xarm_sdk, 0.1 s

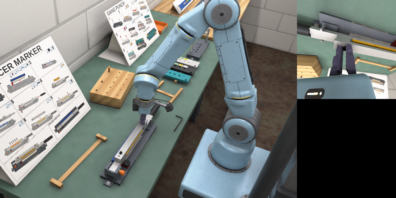R 399 81 946, 0 0 -100, -49 87 0, 8. Base. Camera 85 862 1717, 28 -73 -62, -90 -42 9
arm.set_servo_cartesian([399.3, 81.0, 945.9, -180.0, 0.2, -150.8])
arm.set_gripper_position(98)
base.move(0.0, 0.0, 0.0)

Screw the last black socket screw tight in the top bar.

arm.set_servo_cartesian([401.5, 81.5, 945.9, -180.0, 0.2, -178.8])
arm.set_gripper_position(0)
